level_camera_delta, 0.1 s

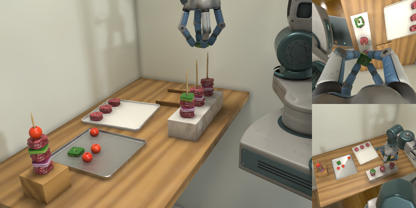R 127 245 1025, 0 100 0, -11 0 99, 36, tips 0 -28 157, 27 0 157, 0 28 157, -27 0 158. Base. Camera 507, -2 40 92, 100 5 0

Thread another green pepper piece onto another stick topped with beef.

R487515487500500500485t500503499i494500498m500494498r507500498 B500500500
